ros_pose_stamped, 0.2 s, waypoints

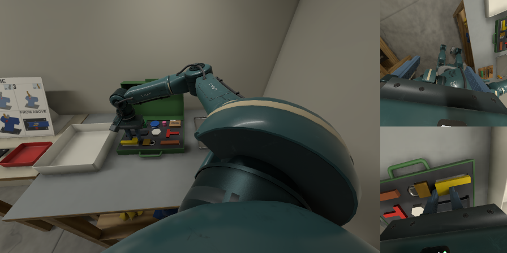R 522 -338 59, 1 0 -100, 85 53 1, 27. L 309 169 563, 0 0 -100, 0 -100 0, 110. Base. Head -60 41. Camera 71 -73 519, 38 -66 -65, -87 -50 0
right_pose: {position: {x: 0.5217, y: -0.3383, z: 0.0589}, orientation: {x: 0.486, y: 0.874, z: 0.004, w: 0.004}}
right_gripper: {position: 0.0271}
left_pose: {position: {x: 0.3095, y: 0.1692, z: 0.5630}, orientation: {x: 1.000, y: 0.001, z: 0.000, w: 0.001}}
left_gripper: {position: 0.1100}
base: {forward: 0.0000, left: 0.0000, turn_left: 0.000}
head: {pan: -1.051, tilt: 0.710}

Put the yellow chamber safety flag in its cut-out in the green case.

right_pose: {position: {x: 0.5222, y: -0.3391, z: 0.0559}, orientation: {x: 0.488, y: 0.873, z: 0.004, w: 0.004}}
right_gripper: {position: 0.0206}
base: {forward: -0.0001, left: 0.0000, turn_left: 0.000}
